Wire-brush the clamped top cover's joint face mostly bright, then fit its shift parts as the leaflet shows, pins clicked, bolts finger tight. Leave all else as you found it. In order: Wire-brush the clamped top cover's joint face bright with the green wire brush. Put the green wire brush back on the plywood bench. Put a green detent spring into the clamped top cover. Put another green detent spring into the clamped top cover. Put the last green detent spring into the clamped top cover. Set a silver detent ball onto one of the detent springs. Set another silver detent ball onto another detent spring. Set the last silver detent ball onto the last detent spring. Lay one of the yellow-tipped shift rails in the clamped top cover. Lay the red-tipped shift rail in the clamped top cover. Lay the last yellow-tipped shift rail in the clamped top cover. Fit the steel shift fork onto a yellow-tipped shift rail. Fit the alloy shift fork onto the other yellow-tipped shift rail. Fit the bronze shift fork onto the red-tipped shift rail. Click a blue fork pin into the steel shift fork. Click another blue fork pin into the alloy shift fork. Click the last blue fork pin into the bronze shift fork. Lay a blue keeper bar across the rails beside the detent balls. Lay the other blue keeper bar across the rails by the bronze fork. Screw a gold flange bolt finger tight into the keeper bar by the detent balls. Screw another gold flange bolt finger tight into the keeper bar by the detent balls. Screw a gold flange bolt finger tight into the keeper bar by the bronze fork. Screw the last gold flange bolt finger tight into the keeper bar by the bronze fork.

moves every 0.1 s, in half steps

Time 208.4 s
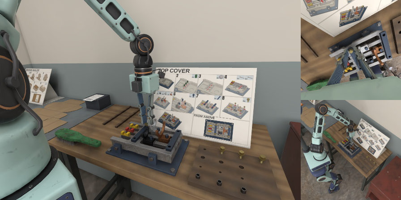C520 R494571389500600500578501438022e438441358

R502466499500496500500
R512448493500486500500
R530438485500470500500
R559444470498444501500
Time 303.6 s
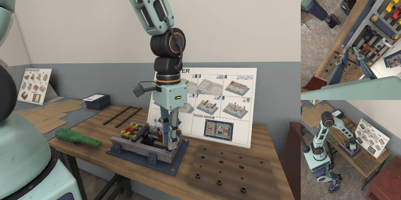C520 R512571352500600500451500587022e470429324

R500500500500384500500
R500500500501384502500
R500500500501384502500
R500500500500386500500
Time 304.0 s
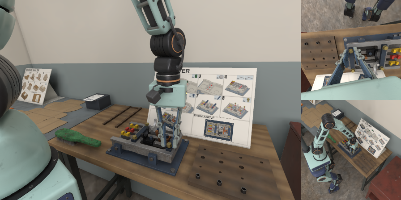C520 R512571352500600500402500518022e473429320

R500500500500388500500
R500500500501384502500
R502500499501384502500
R502500499503386501500
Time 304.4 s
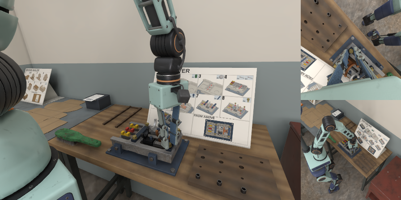C520 R513571352500600500423500437022e477430315

R500500500502388499500
R500500500500386500500
R498500501500386500500
R501502502503384501500
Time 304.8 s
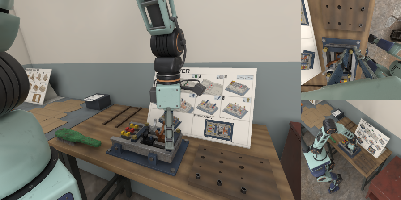C520 R513571352501600500498500400022e481431310

R500500500501386502500
R502500499500392500486
R500500500502434499500
hold
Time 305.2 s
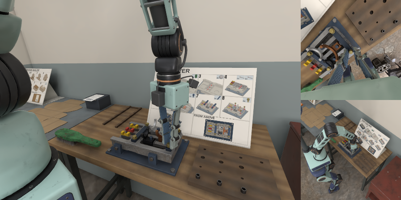C520 R513571352501600500564500423017e485433305

R500500500500496500500
hold
hold
R502500499500510500496
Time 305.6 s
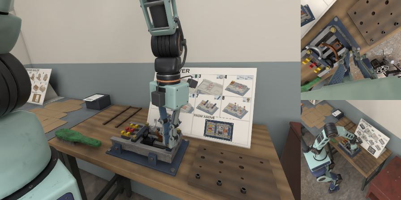C520 R513571352500600500566500424012e485433304

R502500499500550500500
R500500500500592500500
R500500500498612501500
R500500500497616499500
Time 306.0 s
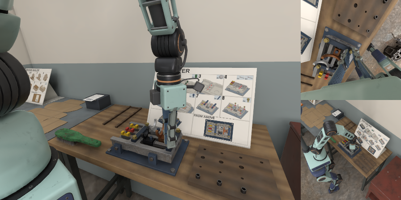C520 R513571352500600501514501401012e482431308

R500500500497616499500
R500500500499614498500
R501500502500612500500
R499500503500614500500
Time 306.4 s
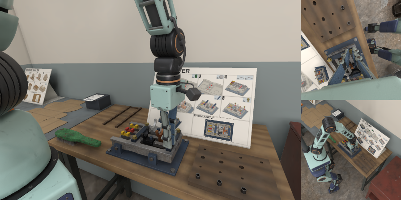C520 R513571352500600500434500425012e478430314

R499500503498616501500
R501500502498614501500
R502500504499614498500
R502500504499616498500
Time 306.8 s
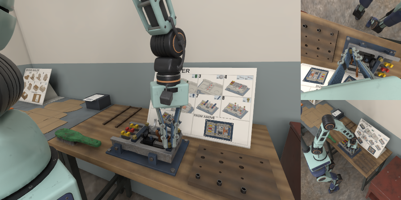C520 R512571352500600500400500491012e474429319

R502500504499614498500
R502500504500616500500
R503500503501614497500
R503500503499614498500
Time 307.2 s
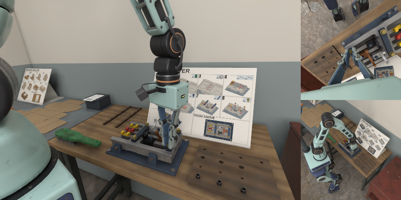C520 R512571352500600500437500577012e471429324

R503500503499612498500
R505500502499614498500
R504500500501614497500
R504500500499616498500
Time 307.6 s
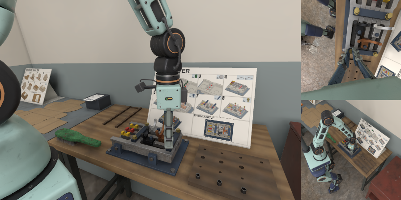C520 R512571352500600500517500598012e467429328

R504500500499614498500
R504500498499614498500
R504500498499614498500
R504500498499614498500
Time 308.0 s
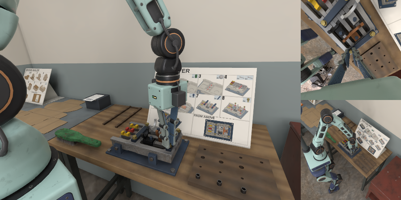C520 R512571353500600501586500552012e464430333

R503500497497616499500
R501500497497616499500
R501500497497614499500
R501500497499614498500
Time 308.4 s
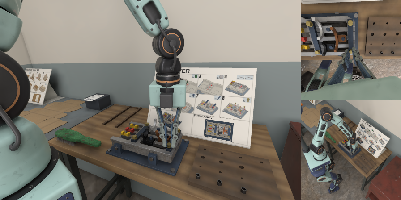C520 R512571353500600501595500468012e460432339

R499500498499614498500
R499500498497604499510
R499500498498566501500
hold
